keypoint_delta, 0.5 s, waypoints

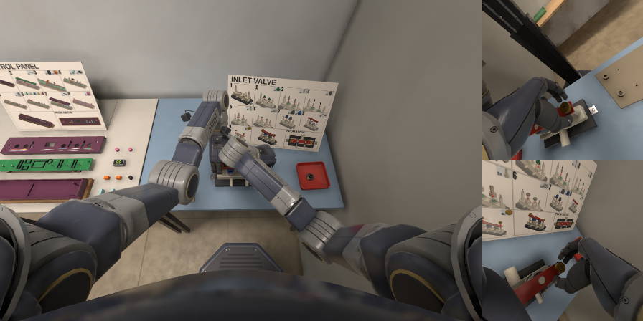R 68 690 355, -1 100 0, 84 1 54, 36, tips 14 21 124, 24 72 125, 6 72 125, -10 40 64, -21 38 58. L -86 690 352, 1 100 -1, -5 1 100, 36, tips 16 -21 124, 24 -72 125, 6 -73 125, -10 -40 64, -22 -39 57. Base. Head 0 62. Camera 817, 0 88 47, 100 0 0

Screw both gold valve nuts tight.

R501482500503500502495500497t501501501i500500500m500500500r500500501l500500501 L500481501500500506501501497t500500500i500499500m500499500r500500502l500500502 B500500500 E499500
